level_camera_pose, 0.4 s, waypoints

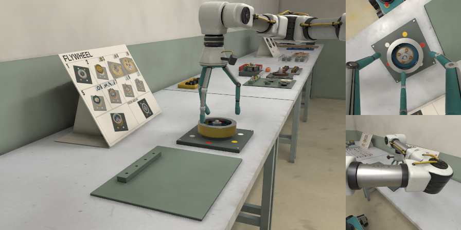R 121 283 1073, 0 100 0, -99 0 -11, 111, tips 0 -80 200, 76 44 200, -15 9 199. Base. Camera 356, 0 26 96, 100 0 0
R530571518500600500401500489111t500500500i500500500m500500500 B500500500

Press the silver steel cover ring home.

R532571515500600500401500489120t500512500i490493500m468518500
